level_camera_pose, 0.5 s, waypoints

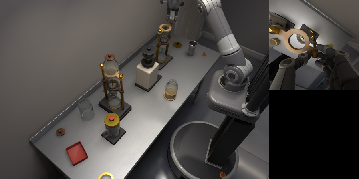R 287 908 1449, 0 100 0, 16 0 99, 20, tips 0 -20 176, 30 15 177, 0 23 178, -30 15 177. Base. Camera 2064, 1 77 64, 100 -1 0
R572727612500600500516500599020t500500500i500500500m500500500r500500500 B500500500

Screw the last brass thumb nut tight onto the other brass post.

R571727613501600499595500531005t500506498m500491497
